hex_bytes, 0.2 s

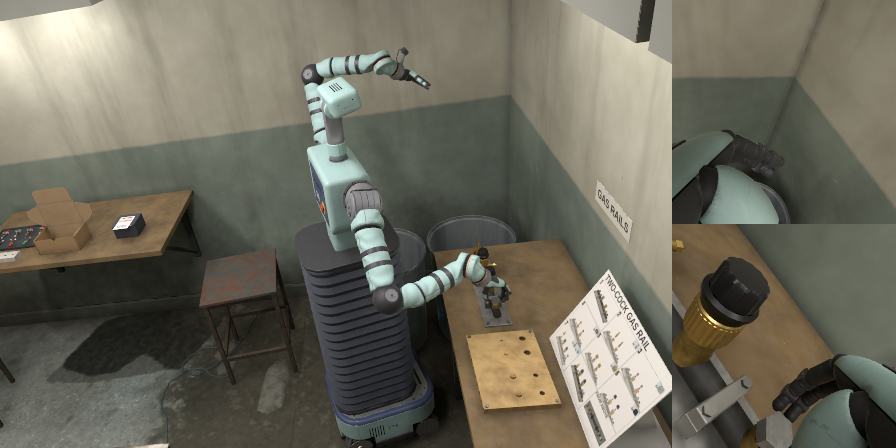R 342 1232 1368, -1 100 0, 99 1 17, 36, tips 13 15 105, 18 63 105, 3 64 106. L 243 689 2017, 76 53 -37, -20 -36 -91, 81, tips 13 10 103, 18 -89 104, 3 -89 105. Base. Camera 1287, -8 53 85, 99 16 0

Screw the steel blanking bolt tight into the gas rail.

80C80280B8018052C98EE800800800800800800800800800800800800800800800000800800800800800800800800800800800800
